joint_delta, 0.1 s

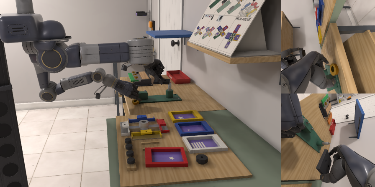R joints 22 91 -98 85 45 -55 16, 630 -43 152, 49 -37 -79, 60 80 0, 45, tips 15 6 124, 15 87 126, 6 45 63, -10 43 56, -22 42 51. L joints 55 23 -83 103 19 -45 -59, 542 82 32, 75 20 -63, -26 97 0, 36, tips 15 -11 124, 15 -82 126, 6 -44 74, -10 -40 66, -21 -39 59. Torso joints 536. Base. Camera -101 -1189 517, 45 84 -31, 88 -48 -2

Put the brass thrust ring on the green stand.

R500500500500500500500485t501520499i501479498m500500500r500500500l500500500 L516488485485499522486494t500496500i500504500m500500500r500500500l501500500 B500500500
